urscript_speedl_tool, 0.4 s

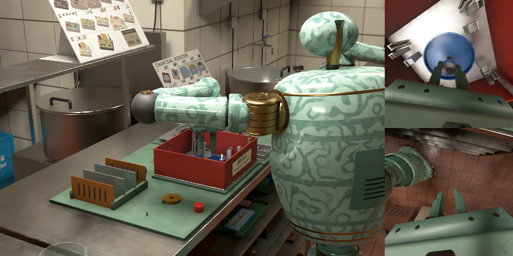R 551 530 1808, 1 100 0, 10 0 99, 25. L 44 627 1606, 0 100 0, 94 0 35, 29. Base. Camera 1567, 0 32 95, 100 1 0

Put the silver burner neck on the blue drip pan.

speedl(in_tool([0.000, 0.000, 0.000, 0.00, 0.00, 0.00]), a=5) # right
rq_move(197) # right
speedl(in_tool([-0.002, 0.000, 0.018, -0.01, 0.02, 0.00]), a=5) # left
rq_move(199) # left
set_base([0.000, 0.000, 0.000])
